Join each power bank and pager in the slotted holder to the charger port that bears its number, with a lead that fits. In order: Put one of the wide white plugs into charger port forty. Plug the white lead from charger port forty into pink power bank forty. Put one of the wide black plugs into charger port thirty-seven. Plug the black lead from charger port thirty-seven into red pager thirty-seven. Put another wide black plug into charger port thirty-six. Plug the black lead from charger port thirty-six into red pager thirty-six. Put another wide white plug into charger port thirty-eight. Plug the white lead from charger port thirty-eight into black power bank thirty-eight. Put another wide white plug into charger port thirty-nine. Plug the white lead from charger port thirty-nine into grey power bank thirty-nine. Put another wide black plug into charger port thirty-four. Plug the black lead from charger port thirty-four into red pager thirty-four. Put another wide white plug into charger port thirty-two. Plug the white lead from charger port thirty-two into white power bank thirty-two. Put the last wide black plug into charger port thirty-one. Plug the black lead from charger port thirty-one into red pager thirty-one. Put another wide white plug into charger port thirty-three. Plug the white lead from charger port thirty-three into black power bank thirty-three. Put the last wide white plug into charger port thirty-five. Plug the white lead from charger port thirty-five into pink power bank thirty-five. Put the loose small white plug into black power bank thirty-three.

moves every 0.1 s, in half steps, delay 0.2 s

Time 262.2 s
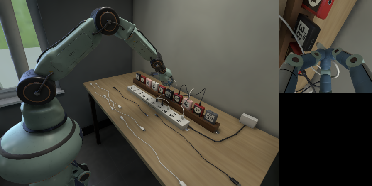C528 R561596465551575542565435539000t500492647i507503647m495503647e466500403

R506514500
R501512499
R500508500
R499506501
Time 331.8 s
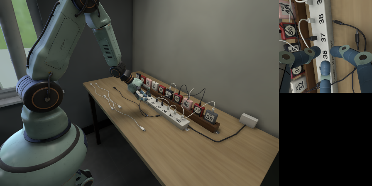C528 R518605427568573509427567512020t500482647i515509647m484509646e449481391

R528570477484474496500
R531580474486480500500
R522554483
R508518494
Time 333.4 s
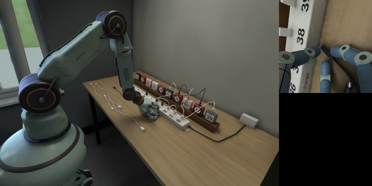C528 R534632420569571515431571485020t500482647i515509647m484509646e474503398

R504502501
R506500500
R506502500i501501500
R504504501
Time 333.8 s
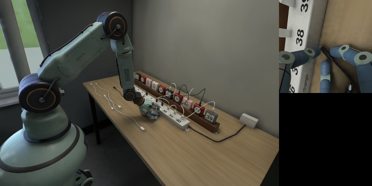C528 R535633420569571515431571485019t500482647i515508646m484509646e475504399

R501506501
Rm500501501
Ri501502501
hold
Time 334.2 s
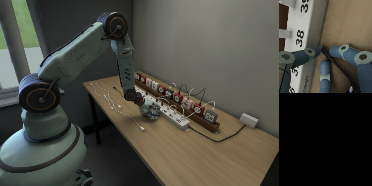C528 R536633420569571515431571485018t500482647i515507646m485507646e475505399

Ri501503501m499503501
Rt500505500i497500501m504500501
R503506500m504499501
Rt500505500i496499501
R503506500t500505500i496499500m505499500
Rt500505500i500502500m501502500
Rt500505500m500502500
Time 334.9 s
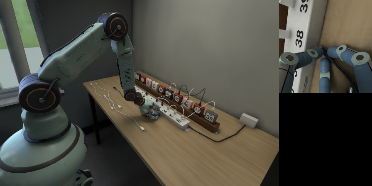C528 R536634420569571515431571485010t500487647i512505646m488505647e475505399

Rt500505500
Rt500502499i497501500m504500499
Rt500507496i490496496m511496495
Rt500512492i483492490m518492489
Rt500513491i481492488m520491487
R499498499t500512493m519491488
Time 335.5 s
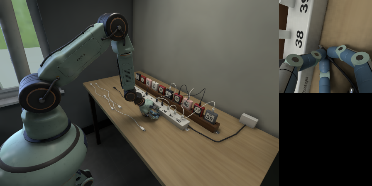C528 R536634420569571515431571485004t500493646i511504646m490504646e475505399

R499492499
R500484500t500509495
R500478500i481492489m519493488
R500468500
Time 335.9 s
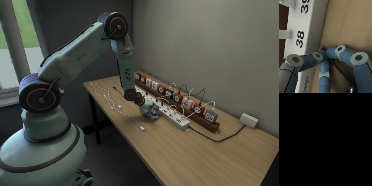C528 R536633420569571515431571485001t500496644i511504645m490503645e475505398

R500458500
R500450500
R500452500
R500470500t500508495i480493488m520493488
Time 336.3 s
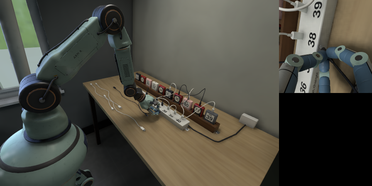C528 R536624420569571515431571485001t500496644i511504645m490503645e470497395

R500490500
hold
hold
R494488506510512504500
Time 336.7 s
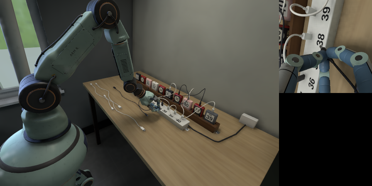C528 R536620420569571515431571485001t500496644i511504645m490503645e468494393

R487476510520524508500
R485472513521526510500
R483472514523526511500t500507496m521494488
R485472513523528511500
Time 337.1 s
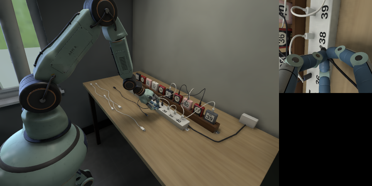C528 R534616422568572514427569500001t500496644i511504645m490503645e466492393

R486472511523528511500
R485472513523526511500i480494488m521494487
R485474513523526511500
R485474513523528511500
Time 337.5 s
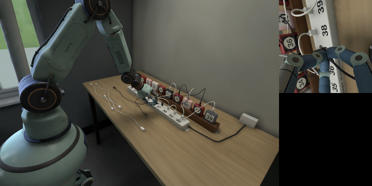C528 R530610425564575513425559529001t500496644i511504645m491503646e459486390

R486472514523528511500
R486472514523528511500
R489474514521528510500
R489476514521526510500t500506497
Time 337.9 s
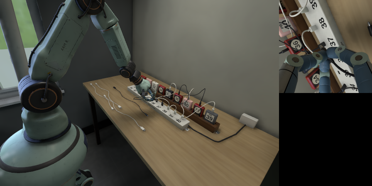C528 R527604428561578513429546554001t500496644i511504645m491504646e454482388

R490474516524526510500i479494487m522494487
R490474518524526510500
R493476518523526511500
R495476520523528511500
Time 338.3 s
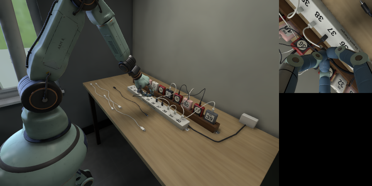C528 R525599431559580515438532572001t500496645i511504645m491504646e451480386

R495478520523528511500
R496478521523526511500
R496478521521526510500m522495486
R496478521521528510500i478495487
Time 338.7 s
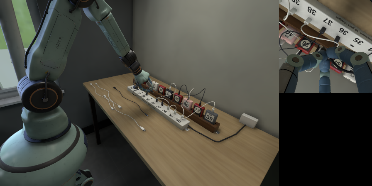C528 R524594435555582517453514587001t500496645i511504645m491504646e448478385

R499478524524528510500t500505497
R499480524524526510500m521495487
R500478525523526511500
R503478525523526511500m522495487
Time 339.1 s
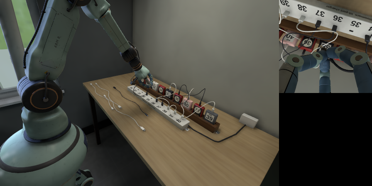C528 R523589441553582520474493596001t500496644i511504645m491504646e446477384

R503480525524528510500t500504498
R503480528524528510500i478495486
R503480528523528511500
R506484528523526511500
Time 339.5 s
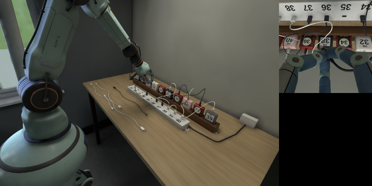C528 R523585446551583523493477597001t500496645i511504645m491504646e445476384

R506486528524526510500m522495486
R509486531524528510500
R510488532521526510500t500504498
R513492532521526510500i477495486
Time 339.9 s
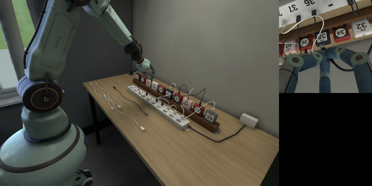C528 R525581453550582528518459589001t500496645i511504645m491504646e446477385

R519496535524526510500
R523500539524526510500
R527508544524528510500
R539518549524528510500
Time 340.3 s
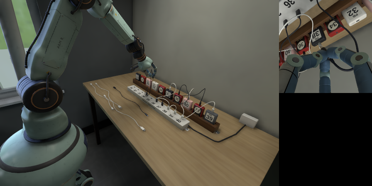C528 R528579460550581531535448578001t500496645i511504645m491504646e448479388

R550528555523526511500
R559540560521526510500t500503498
R560552562521524507500
R554566553517518506500m523495486
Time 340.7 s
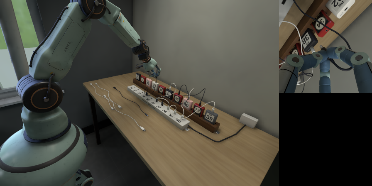C528 R537584471550579535554440559001t500496645i511504645m491504646e455486395

R547574541509510503500
R528550522
R510516507501500499500
hold
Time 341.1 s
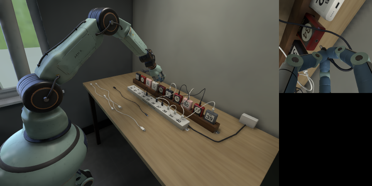C528 R549599482551578536563438546001t500496644i511504645m491504646e466503407

hold
Rt500503499
hold
R504504499
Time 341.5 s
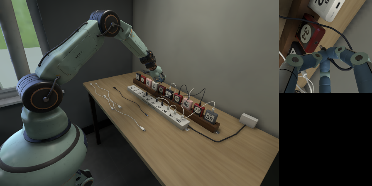C528 R549599482551578536563437546001t500496644i511504645m491504646e466503407

R513512496501500499500i476495485
R514516494
R508514497
R501508499
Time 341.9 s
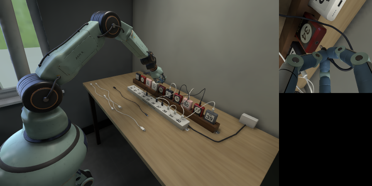C528 R550600482552577537562437546001t500496645i511504645m491504646e467503407

hold
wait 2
R500502500
R500504500
R500506500
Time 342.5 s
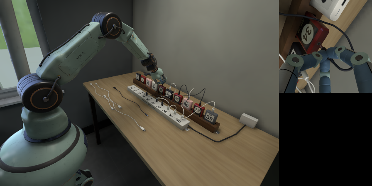C528 R551602481552577537562436546001t500496645i511504645m491504646e468505407

R500506500
R500506500
R500504500
hold
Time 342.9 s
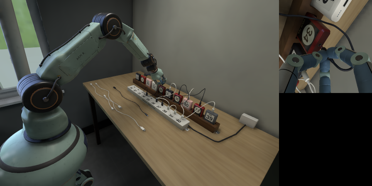C528 R551603481552577537562436546001t500496645i511504645m491504646e468505407

R500502500
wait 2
R501504501
R501506501
R501508501
